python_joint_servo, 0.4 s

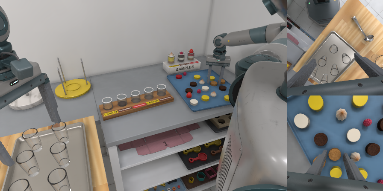R joints 78 117 -99 92 -85 70 -122, 182 -810 26, 0 0 -100, 100 9 0, 54. L joints 107 30 -82 102 -71 103 -104, 551 112 315, 0 0 -100, 0 100 0, 128. Torso joints 694. Base. Camera 182 308 637, 33 -76 -56, -93 -37 -4
right.servo_j([1.362, 2.037, -1.729, 1.598, -1.483, 1.219, -2.123])
right.gripper.move(0.054)
left.servo_j([1.875, 0.518, -1.429, 1.788, -1.243, 1.791, -1.816])
left.gripper.move(0.128)
torso.move(0.694)
base.move(0.000, 0.000, 0.000)

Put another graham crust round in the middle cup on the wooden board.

right.servo_j([1.362, 2.033, -1.736, 1.594, -1.481, 1.213, -2.125])
right.gripper.move(0.039)
